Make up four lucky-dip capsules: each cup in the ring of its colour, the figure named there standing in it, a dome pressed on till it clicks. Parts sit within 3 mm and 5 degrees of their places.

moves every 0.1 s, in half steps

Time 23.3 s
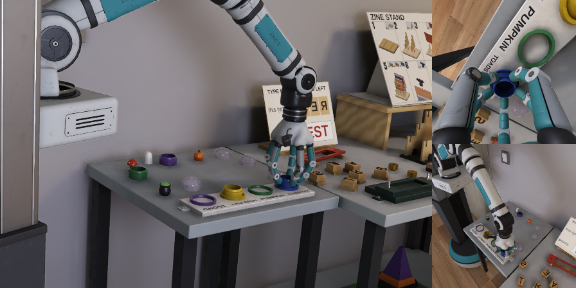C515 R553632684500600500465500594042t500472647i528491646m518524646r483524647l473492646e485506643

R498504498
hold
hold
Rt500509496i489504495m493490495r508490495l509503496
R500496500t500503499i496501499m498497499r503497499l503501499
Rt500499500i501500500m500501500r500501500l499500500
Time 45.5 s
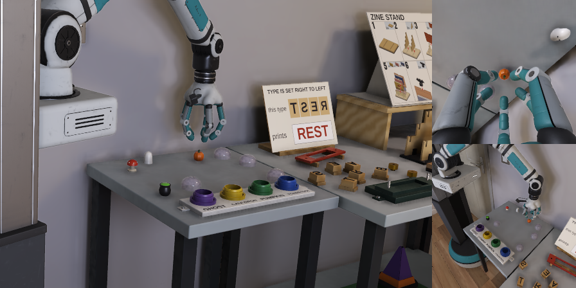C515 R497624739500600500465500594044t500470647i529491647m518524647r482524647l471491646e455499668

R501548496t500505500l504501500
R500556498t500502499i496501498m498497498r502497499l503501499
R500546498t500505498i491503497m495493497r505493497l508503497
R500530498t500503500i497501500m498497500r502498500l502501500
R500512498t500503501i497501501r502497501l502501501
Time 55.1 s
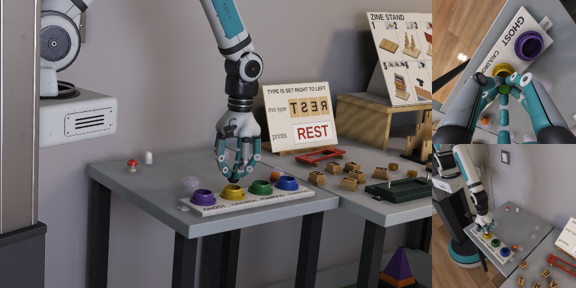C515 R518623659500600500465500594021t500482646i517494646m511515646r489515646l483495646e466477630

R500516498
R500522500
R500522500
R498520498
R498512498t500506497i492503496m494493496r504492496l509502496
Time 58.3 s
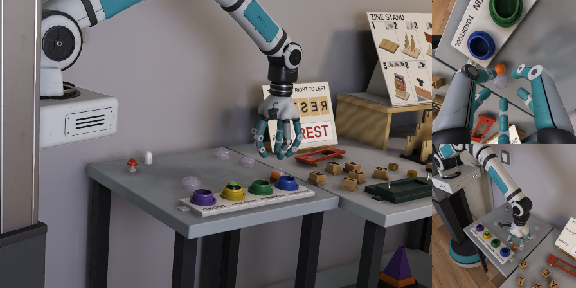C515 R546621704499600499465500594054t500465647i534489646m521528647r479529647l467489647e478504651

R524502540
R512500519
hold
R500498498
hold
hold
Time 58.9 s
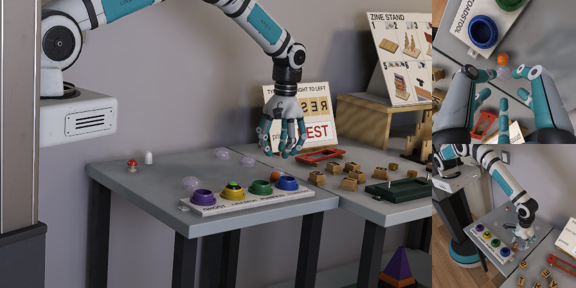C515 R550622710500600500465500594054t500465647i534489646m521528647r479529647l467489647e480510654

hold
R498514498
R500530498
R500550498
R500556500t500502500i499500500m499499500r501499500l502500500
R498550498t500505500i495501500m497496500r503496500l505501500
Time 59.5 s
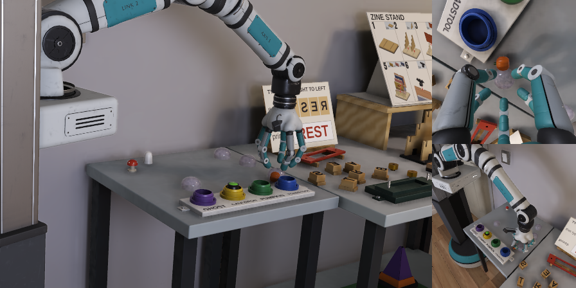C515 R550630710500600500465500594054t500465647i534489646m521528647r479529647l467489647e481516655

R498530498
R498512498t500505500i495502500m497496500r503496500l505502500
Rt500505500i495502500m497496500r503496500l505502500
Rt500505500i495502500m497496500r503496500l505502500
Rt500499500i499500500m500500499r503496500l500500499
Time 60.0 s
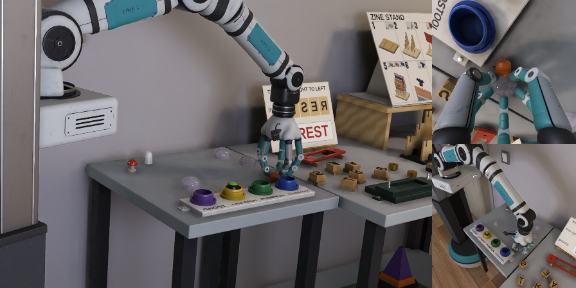C515 R550636710500600500465500594042t500472647i528491647m518524647r483524647l473491647e482519656

Rt500504499i495502498m496495498r503496498l505502498
Rt500510496i487504494m491488494r508490494l513504494
Rt500516493i480507490m487482490r512484490l521507490
Rt500516492i479507489m487482489r512483489l521507489
R498496498
R498482498t500514493
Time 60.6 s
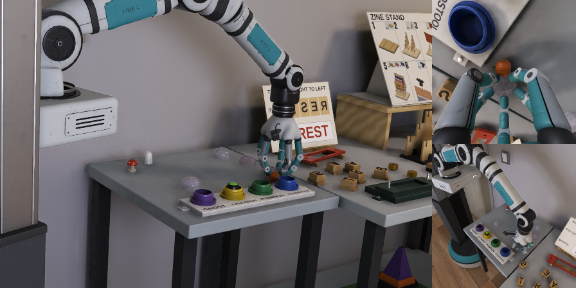C515 R549635710500600500465500594038t500474646i526491646m516523646r484522646l475492646e482519656

R497462495
R485444476
R471436453
R456450426
R445470409
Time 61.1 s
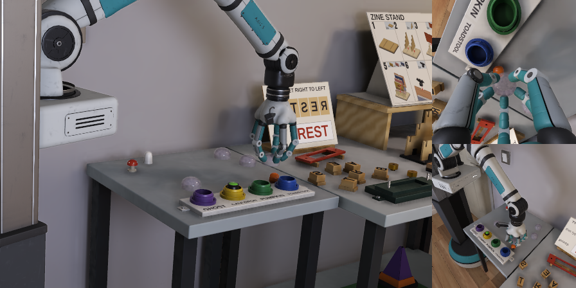C515 R544623701500600500465500594038t500474646i526491646m516523646r484522646l475492646e477502650

R441486402
R440490404
R439494401
R439496401
R440498404
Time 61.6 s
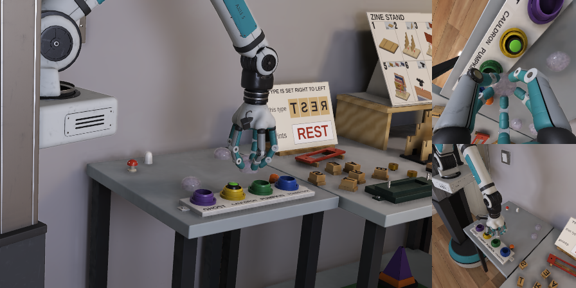C515 R526621673500600501465500594038t500474646i526491646m516523646r484522646l475492646e470484637

R443500410
R455502429
R469502451
R485502474
hold
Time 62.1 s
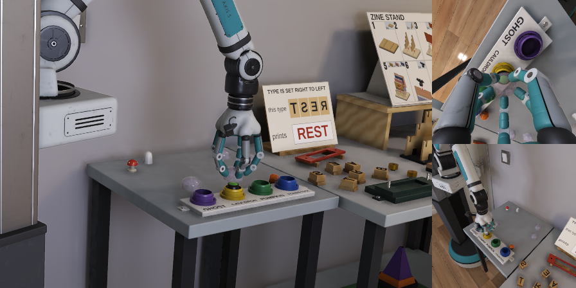C515 R518622659500600500465500594038t500474646i526491646m516523646r484522646l475492646e465477630

hold
Ri481508489m488482489r510483490l519507490
R498498498
hold
hold
hold
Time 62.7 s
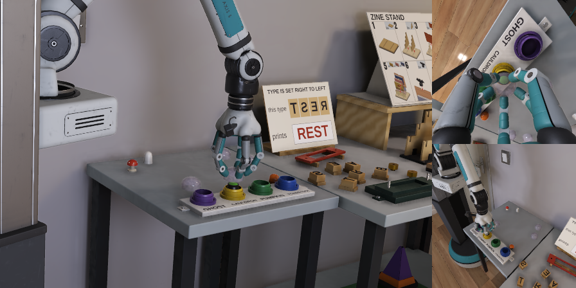C515 R518622659500600500465500594038t500474646i526492646m516523646r484522646l475492646e465477630

R500508498
R500518498
R498522498
R498520498
R498516498
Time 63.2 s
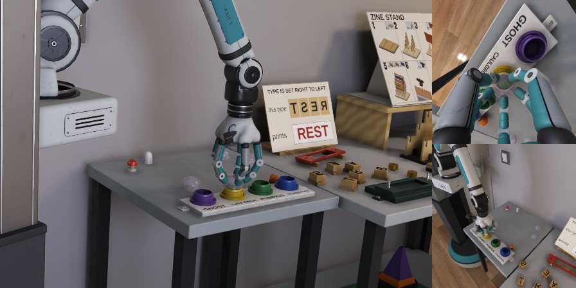C515 R518627659500600500465500594038t500474646i526492646m516523646r484522646l475492646e468479631

R500514498i481507490m489481489
R500514500
R498516500
R498520500
R498526498
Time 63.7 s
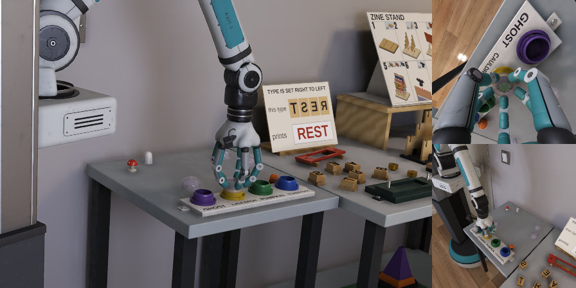C515 R518629659500600500465500594038t500474646i526491645m517522646r484522646l475491646e470481632

R498528498i481507490m487483490r512484490l520507490
hold
hold
R498510498
R496496497
R496490499
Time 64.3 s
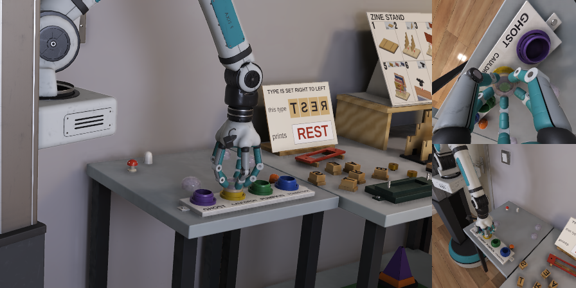C515 R518629659500600500465500594038t500474646i526491645m516523646r484522646l475492646e469481632

R498488500
R498490498
hold
hold
hold
hold
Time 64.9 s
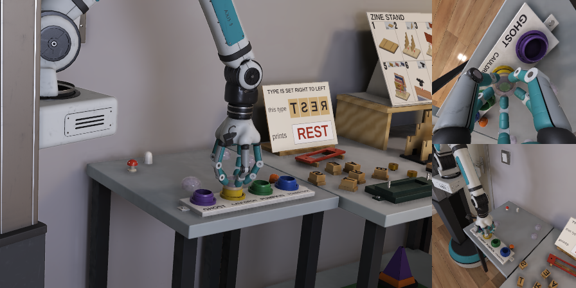C515 R518627659500600500465500594038t500474646i526491645m516523646r484522646l475492646e468480631

R500502498
R500506498
R498506498
R498504498t500511495i485505493m490486493r509487493l515505493
Rt500504499i495502498m497495498r503495498l505502498
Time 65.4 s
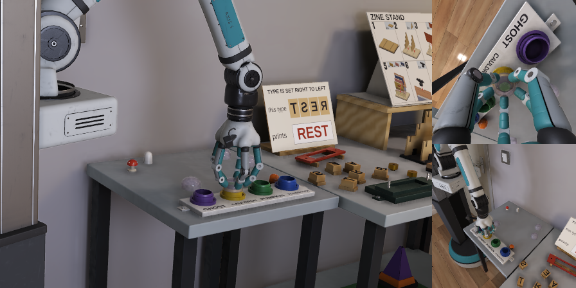C515 R518628659500600500465500594039t500474646i526491645m517523646r484523646l475492646e469481632

Rt500499500i501500500m500501500r500501500l499500500
R498502500
Rm500500499r500500499
R500500498t500499500i501500500m500500499r500500499l499500500
Rt500497500i502499500m502502500r498502500l498499500
Rt500493500i506498500m504505500r496505500l494498500
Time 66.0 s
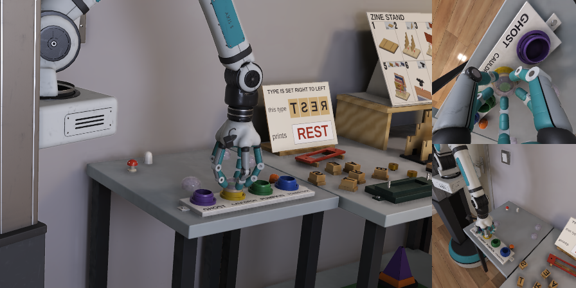C515 R518628659500600500465500594044t500471646i528490646m518525646r483525646l472491646e469481632

Ri507498501m504505501l494498500
R498498500i505499500m502503500r498503500
Ri501500500m500500501
R498496498t500502500i499501500m499499500r500500501l501501500
R498484498t500504500i497501501m497496500r501497501l503501500
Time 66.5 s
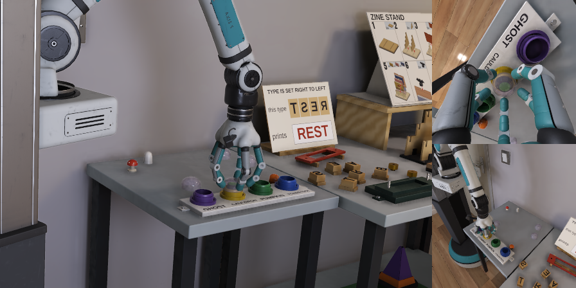C515 R518628659500600500465500594054t500466646i533489646m521529647r480529646l467489646e469481632

R504468503500502500500t500503500i497501501r502497501
R519456524500508500500t500502499i497501499m498497499r502497499l503501499
R539456549500516500500t500507498i491503497m494492497r506492497l510503497
R555468571500526500500t500501500i498501499m499499500r501498499l501500500
R563482581500532500500t500503499i494502498m497496498r503495498l504501498
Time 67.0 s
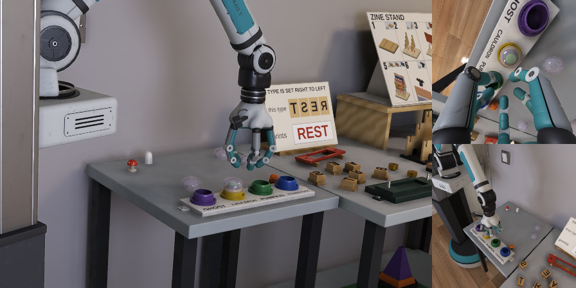C515 R527619671500600500480500598040t500471645i527491645m516522645r484523645l473491645e468480634

R565494581500534500500t500496502i503499502m503504502r498503502l496499502
R565498581500534500500t500497501
R563504579502532498500
R558508573502528498500
R543512556500520498500r499501500
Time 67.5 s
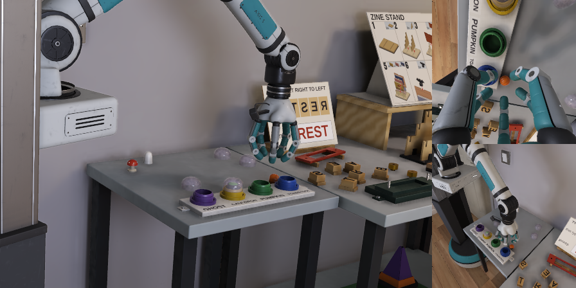C515 R544620692500600500508501600047t500468647i530491647m519526647r482525647l470491647e476495644

R529512537500512500500
R513506515
R505500503
R500498498502500498500
hold
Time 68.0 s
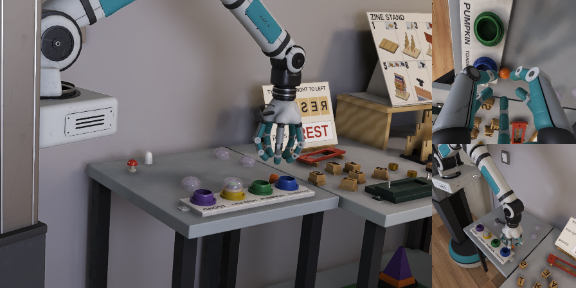C515 R547622695500600500512500599047t500468647i530491647m519526647r481526647l470491647e479501647

hold
R498506500496500497500t500502500i498501500m499498500r501498500l502500500
R496514501491500494500t500505500i495502500m497495500r503496500l505501500
R493522503482500488500r503496500
R495526505477500483500t500505500i495501500m496495500r503496500l505502500
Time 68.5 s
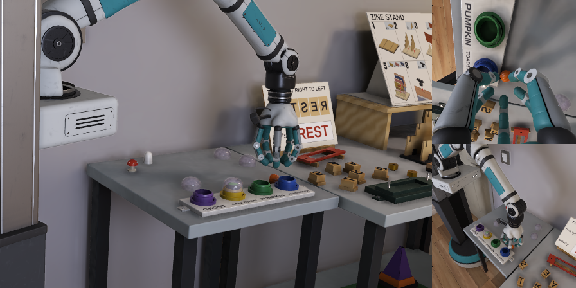C515 R547625695504600493512506599040t500472647i526492647m517522647r483523647l474491647e478502649

R495530505475500481500t500502500i496501499m498497499r502497499l503501499
R493532505475500481500t500505498i492502497m495493497r505493497l508503497
R495532503482500486500t500501500i499500500m499499500r501499500l501500500
R498532500t500503499i496501499m497497499r502497499l504501499
R499526496t500499501i503499501m501502501r499502501l497499501
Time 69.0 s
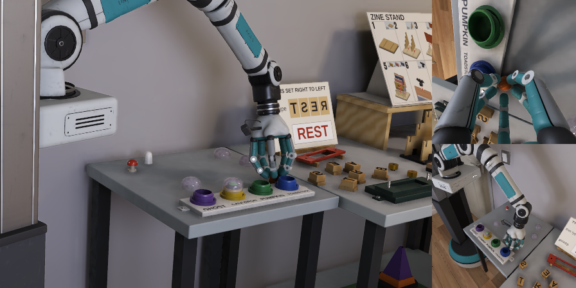C515 R546634696517596476514522597029t500477646i520493646m513517646r487518646l479493646e476510657

R499518496500500500500m501502501
R498508498
hold
Rl499500501
R500498498t500503500i497501500m498497500r501498500l502501501
Rt500505500i496501500m497496499r502497500l503501500
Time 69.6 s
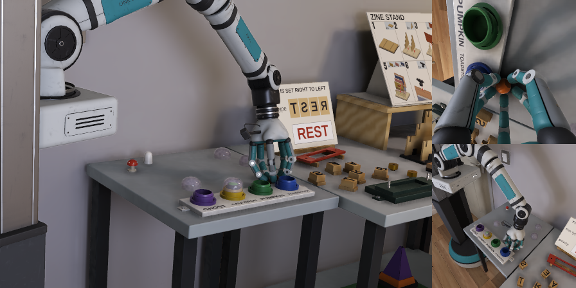C515 R546636696517596476514522597031t500476647i523492646m514519647r486519646l477493646e477511658

Rm497495499l505501500
Rt500499500i496502500m500499500r502497500l505501500
Rt500499500i496502500r502496500l500499500
Ri496502500r503496500l499500499
Rt500503499i498501499m498497499r501498499l504502498
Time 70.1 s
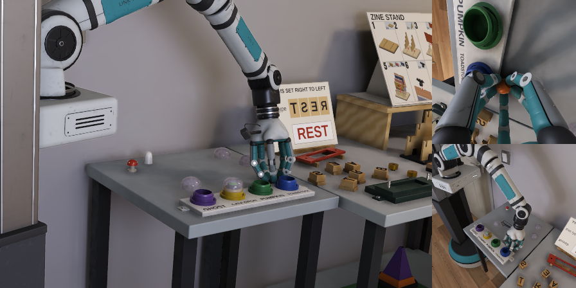C515 R546636696517596476514522597027t500477647i518494647m513517647r488516647l480493647e477511658

Rt500507497i494502496m495493496r504495496l509504496
Rt500508496i492503495m494492495r505493495l511504495
Rt500507497l510503496
hold
Rl509502496
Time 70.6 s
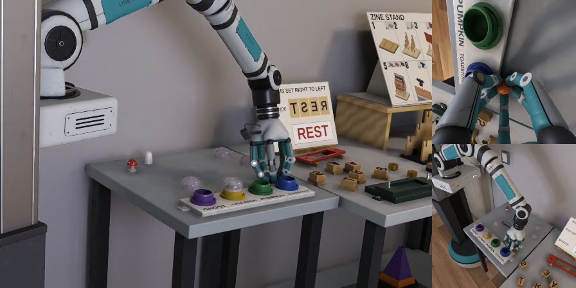C515 R546636696517596476514522597024t500479646i518494646m512516646r489516646l481494647e477511658

hold
hold
R490496508500502500500
R480492516500506500500
R478492518500518500500
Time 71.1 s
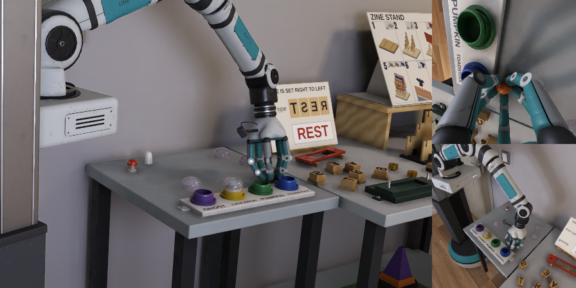C515 R543635699516596475517522596024t500479647i518494646m512516646r489516646l481494647e476511659

R479494514500530500500
R481498512500536500500
R483498511500538500500
R483498511500540500500
R483498511500540500500i492503496m494493496l510501496
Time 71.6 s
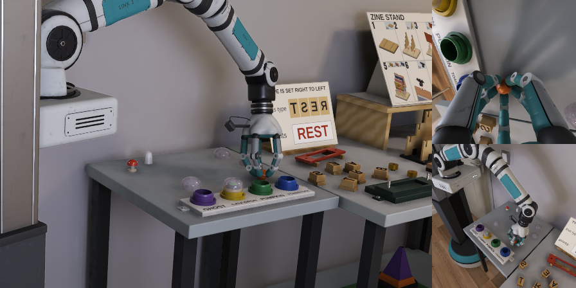C515 R539635702507595471549522584024t500479647i518494646m512516646r489516646l481494647e475515661

R483498511502538500500
R484498509502538500500t500507497i491504495m494492495r505492495l511502495
R484498509500538500500t500506497i493503496m495493496r504493496l510502495
R483500511500538500500t500507497i491503496m494492496r505492496l511502495
R485502511500536500500t500508496i490504495m493491495r505492495l512503494
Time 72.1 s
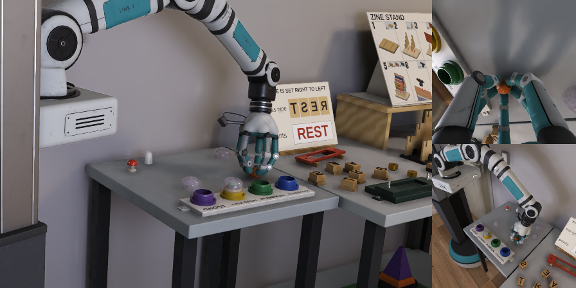C515 R534635706497596471575522562024t500479647i518495646m512516646r489515646l481494647e476519663

R485502511500530502500t500507497i491503496m494492496r505493496l511502495
R486502509500520500500i491504495m494492495
R488502508502510500500t500506497i493503496m495493496r504494496l510502496
R493500503502504500500
hold
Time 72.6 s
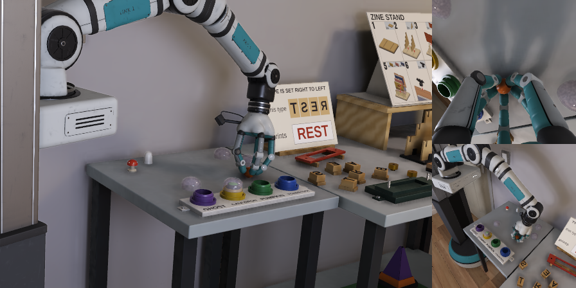C515 R531636708493596472583522552024t500479647i518495646m512516647r489515646l481494647e476521664

hold
R500498498500500500500t500503499i496501498m497497498r502497499l505501498
R500496498t500500501i499500500m499500500r500500501l501500500
Rt500499500i501500500m500501500r500501500l499500500
R498496498i501500500m501501500
R498496498t500499499r499501499l499500499
R498494498t500499499i501500499
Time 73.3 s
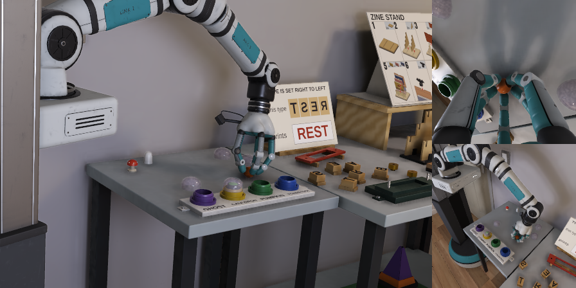C515 R531635708493596472583522552027t500477647i519494647m513518647r488517646l480493647e476521664

Rt500495500i505498500m503504500r497504500l495498500
R500498498t500494500i508497500m504506500r496506500l493497500
Rl494498500
hold
Rr498502501
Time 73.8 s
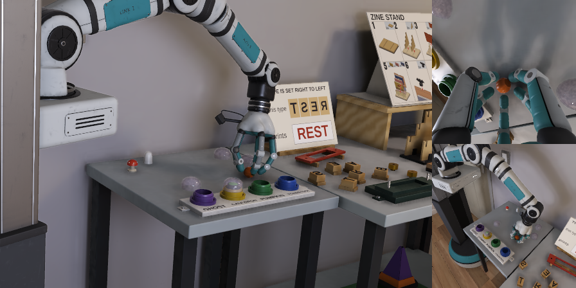C515 R531635708493596472583522552040t500471647i527492647m517523647r484522646l473491647e476521664

hold
hold
hold
R499490496504498501500t500502500i498500500m499498500r501499500l502501500
R501482496510496502500t500503499i496501498m497496498r503496498l504501498
R503476495519492506500t500506497i491503496m494492496r506492496l509503496
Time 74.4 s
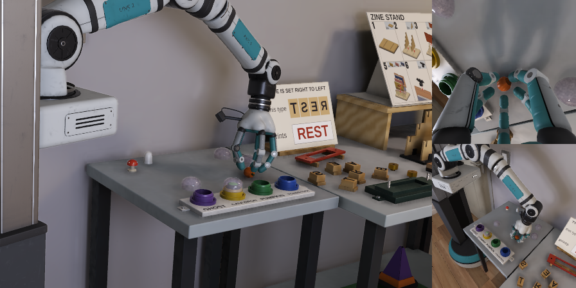C515 R531634708492596475582521554039t500472646i526491646m516522647r484522647l474492647e476518663

R502476490527490510500t500501500i500500501m500499500r500499500l501500500
R502476488532488511500t500499501m502502501l498499501
R504480489534486511500i504499502m503504502
R506482489536484512500r499502501
R506484489536486512500
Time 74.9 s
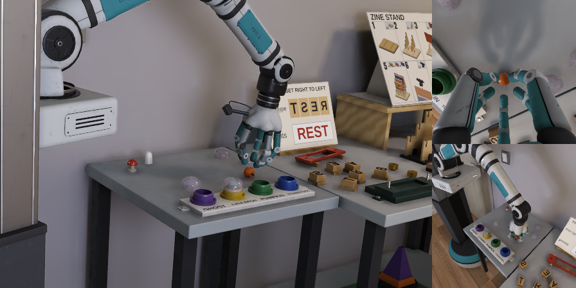C515 R532629707484599501573511568037t500473646i525492647m516522646r484521646l475492646e478507653

R507484487534486511500
R507486487534486511500
R505488485536486512500
R508490483537486510500
R508500481535486509500
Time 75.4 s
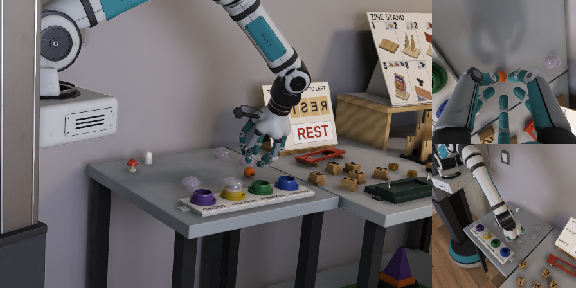C515 R534625704472590533562491578038t500473646i526492646m516522646r484522647l475491646e483504644

R505514485532486511500
R496534497521490508500
R488546510509496504500t500501500i499500500m499499500r501499500
R485540515t500505500i495501500m497496500r503496500l504501500
R490524510
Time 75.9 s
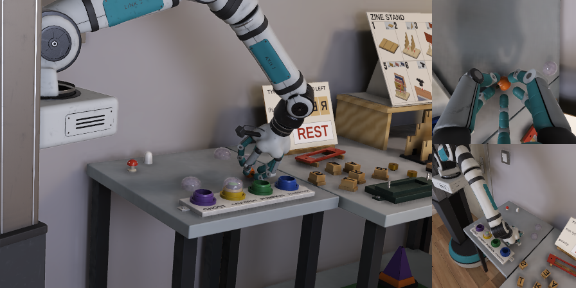C515 R533634705465584542559484580033t500476646i523492647m515520647r486520647l476492646e488512642

R493510505t500505500i495502500m497496500r503496500l504502500
R496506501t500505500i495502500m497496500r503496500l504502500
R496504501t500504500i495502500m497496500r503496500l504502500
R496504501t500505500i500500499m498498500r503496500l499500500
Rt500499500i500500499m500500499r503495500
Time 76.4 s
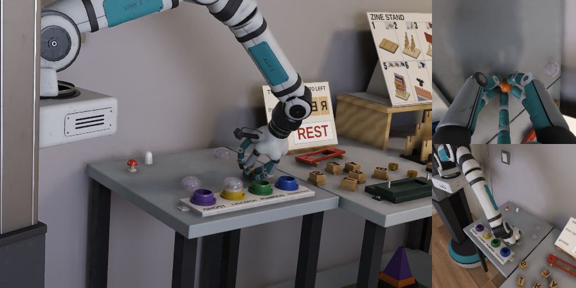C515 R532635706465584542559484579023t500481647i520494647m513517648r489515647l479494647e488513643

Rt500503498i493502497m496494497r503496497l505501498
Rt500506496i489503495m493491495r505494495l509503496
Ri489503496m493492496r504495496
Rm494493496l507502498
Rt500505498
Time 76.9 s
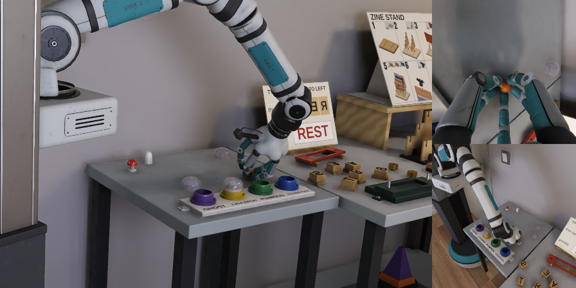C515 R532636706465584542559484579022t500481646i520494647m512516647r490514646l480494646e488514643

Rl507502497
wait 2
R498492500496500497500
R496482499493500494500
R496476501486500489500
R496476501477500481500
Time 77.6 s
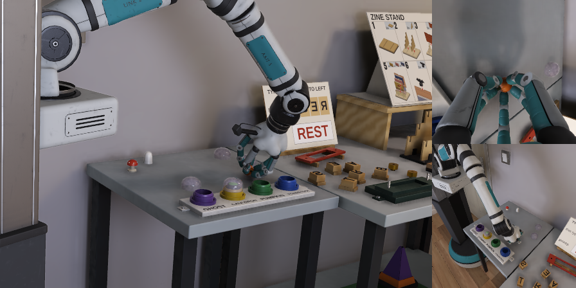C515 R532634706467586539558486580022t500481646i520494647m512516647r490514646l480494646e486510644

R495480503472500476500l508501497
R495484503470500475500
R495486503470500475500
R495486503470500475500m496493496l508502496
R495486503470500475500
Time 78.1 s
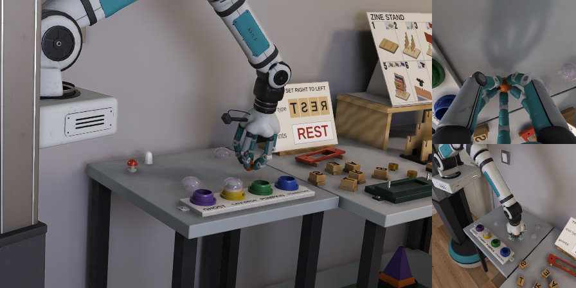C515 R531630707489599513556495583021t500481646i520494647m512516647r489514646l480493646e477501650

R495488505468500475500
R492490507468500475500
R492494507470500475500
R493500505470500475500
R493506505470500475500r505495497
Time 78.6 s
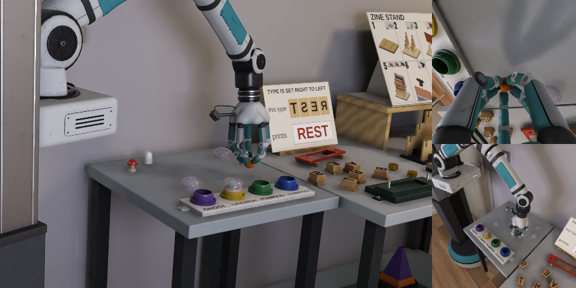C515 R531628708510599488556504583021t500482646i519494647m512516647r489514646l480493646e469502659

R495508505470500475500
R495510503468500475500
R495510503468500475500
R496512501470500475500
R498512502470500475500
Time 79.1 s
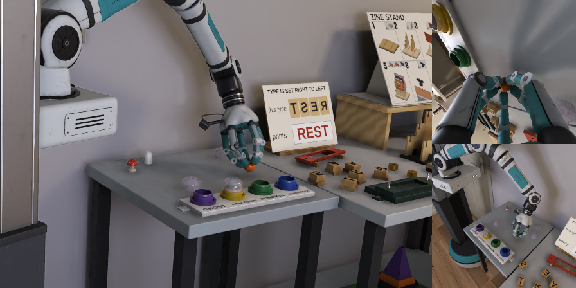C515 R530631708533585459558516580020t500482646i519494647m512515646r490514646l481493646e464512670

R498514500472500476500
R496516499477500481500
R498516500484500487500
R498514498
R501512496498498498500
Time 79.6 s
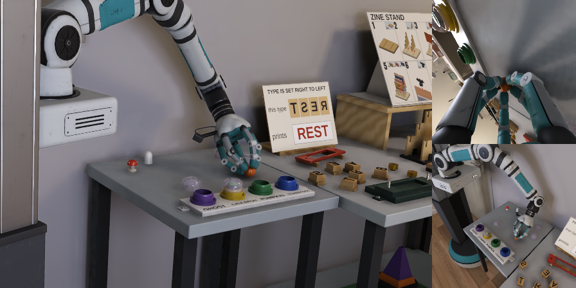C515 R530635709544571445561521576020t500482646i519494647m512515646r490514646l481493646e461524676

R501508496
R498502498500500500500
Rm495495497l508503496
hold
Rt500503499i494502497m496496498r503496497l506502497
